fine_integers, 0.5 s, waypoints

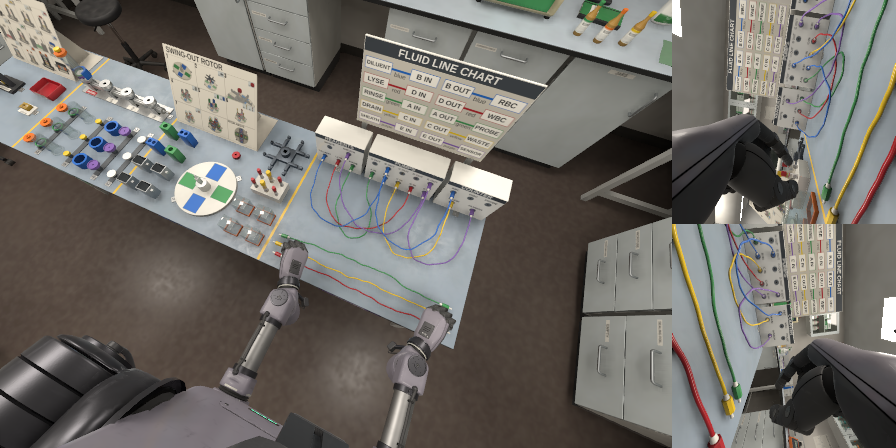R 363 -274 90, 45 -67 -59, 89 25 38, 10, tips 15 29 124, 22 63 126, 5 44 74, -11 40 66, -27 38 59. L 363 259 94, 43 65 -63, -89 21 -40, 9, tips 15 -29 124, 22 -63 125, 5 -43 75, -11 -40 67, -27 -38 60. Base. Camera 211 23 926, 33 15 -93, 42 -91 0
36276,-27360,9042,14950,16426,-2674,967,1473,2892,12437,2191,6343,12556,500,4374,7396,-1129,3983,6572,-2711,3790,5901,36302,25917,9436,-15585,16334,2445,896,1492,-2944,12417,2191,-6337,12547,500,-4344,7466,-1128,-3996,6657,-2701,-3750,6012,0,0,0

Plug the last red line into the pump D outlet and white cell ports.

33538,-30320,5199,18412,14430,-6750,960,1431,2835,12399,2160,6389,12563,500,4379,7363,-1135,3981,6581,-2715,3789,5909,33401,31186,5227,-18462,14344,6806,877,1499,-2936,12417,2182,-6341,12546,500,-4328,7505,-1130,-3998,6684,-2703,-3753,6046,-7,0,0
